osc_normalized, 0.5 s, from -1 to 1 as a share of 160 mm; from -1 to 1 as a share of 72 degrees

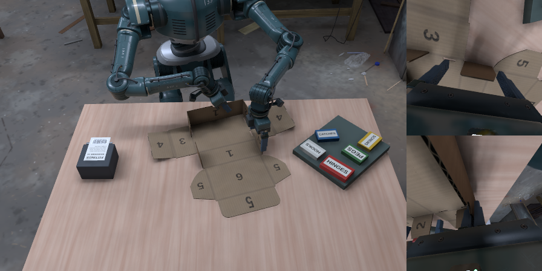R 377 54 830, 1 48 -88, -100 1 0, 3. L 560 116 826, 0 0 -100, 100 -2 0, 110. Base. Camera 1498 -275 1896, -68 13 -72, 25 96 -6

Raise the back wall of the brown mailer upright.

[0.000, 0.000, 0.000, 0.000, 0.000, 0.000, 0.99, -0.043, 0.011, -0.006, 0.000, 0.000, 0.000, -1.00, 0.000, 0.000, 0.000]
